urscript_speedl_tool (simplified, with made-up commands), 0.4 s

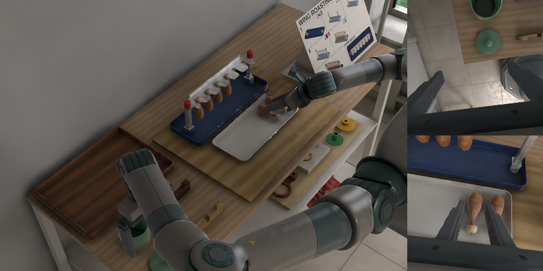R 201 1342 1435, -54 72 43, 62 0 79, 41. L -168 1173 788, 0 100 0, 66 0 75, 128. Base. Camera 1415, -2 72 69, 100 3 0

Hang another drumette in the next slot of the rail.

right: speedl(in_tool([0.002, 0.001, 0.092, 0.00, 0.00, 0.00]), a=5)
right: rq_move(174)
left: speedl(in_tool([0.000, 0.000, 0.000, 0.00, 0.00, 0.00]), a=5)
left: rq_move(0)
set_base([0.000, 0.000, 0.000])
